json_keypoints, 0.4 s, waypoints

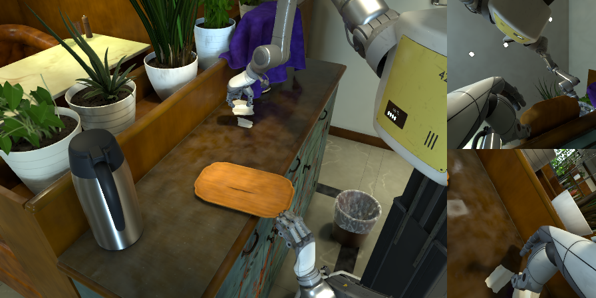R 303 -608 1052, -19 -20 -96, 90 -42 -9, 27, tips 14 21 134, 16 81 136, 7 47 81, -11 43 72. L 348 -101 955, 35 -92 20, 15 -15 -98, 38, tips 14 -24 134, 24 -77 136, 7 -77 136, -11 -78 131. Camera 681 456 1703, -22 -76 -61, -96 29 -2
{"right": {"points": [325.8, -583.8, 1167.1, 281.7, -598.0, 1053.9, 324.0, -617.6, 1049.6], "thumb": [13.7, 20.9, 133.9], "index": [16.4, 80.7, 135.8], "middle": [6.7, 47.1, 80.6], "ring": [-10.8, 43.4, 71.8]}, "left": {"points": [305.6, 9.1, 930.8, 352.1, -105.1, 926.4, 343.3, -96.4, 982.6], "thumb": [14.1, -23.6, 134.0], "index": [24.4, -77.4, 135.6], "middle": [6.8, -77.4, 135.7], "ring": [-11.2, -78.2, 131.3]}}

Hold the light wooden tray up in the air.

{"right": {"points": [292.2, -618.1, 1159.3, 245.3, -608.0, 1046.9, 281.2, -637.0, 1039.1], "thumb": [13.4, 21.1, 133.9], "index": [16.3, 80.8, 135.8], "middle": [6.7, 47.0, 81.0], "ring": [-11.0, 43.4, 72.1]}, "left": {"points": [320.4, -27.9, 930.7, 367.6, -141.8, 925.1, 359.0, -133.4, 981.7], "thumb": [14.4, -23.4, 134.1], "index": [24.7, -77.0, 135.3], "middle": [6.7, -77.5, 136.0], "ring": [-11.3, -78.6, 131.3]}}
